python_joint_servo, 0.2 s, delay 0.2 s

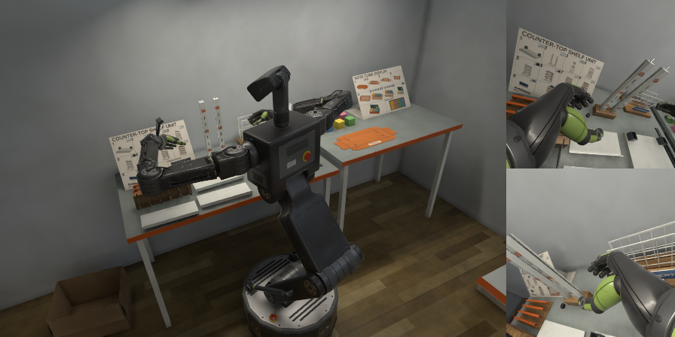R joints 90 77 -106 111 55 -5 106, 533 -241 986, 29 87 -40, 95 -33 -2, 55, tips 15 12 124, 21 82 125, 4 82 125, -12 83 122, -27 85 109. L joints 88 74 -86 102 123 -37 37, 515 225 1044, -4 -86 -51, -99 -2 11, 56, tips 15 -11 124, 21 -82 126, 4 -82 125, -13 -83 122, -28 -85 109. Torso joints 379. Base. Camera -894 834 1798, 68 -50 -53, -63 -77 -7
right.servo_j([1.568, 1.350, -1.850, 1.934, 0.964, -0.080, 1.850])
right.gripper.move(0.055)
right.move_thumb(0.015, 0.012, 0.124)
right.move_index(0.021, 0.082, 0.125)
right.move_middle(0.004, 0.082, 0.125)
right.move_ring(-0.012, 0.083, 0.122)
right.move_little(-0.027, 0.085, 0.109)
left.servo_j([1.537, 1.288, -1.507, 1.780, 2.149, -0.640, 0.649])
left.gripper.move(0.056)
left.move_thumb(0.015, -0.011, 0.124)
left.move_index(0.021, -0.082, 0.126)
left.move_middle(0.004, -0.082, 0.125)
left.move_ring(-0.013, -0.083, 0.122)
left.move_little(-0.028, -0.085, 0.109)
torso.move(0.379)
base.move(0.000, 0.000, 0.000)

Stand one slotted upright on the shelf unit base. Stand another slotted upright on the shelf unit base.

right.servo_j([0.961, 1.144, -1.227, 1.796, 0.678, -0.039, 2.047])
right.move_middle(0.004, 0.081, 0.125)
left.servo_j([1.360, 1.112, -1.418, 1.643, 2.349, -0.551, 0.443])
left.move_index(0.021, -0.083, 0.126)
left.move_ring(-0.013, -0.082, 0.121)
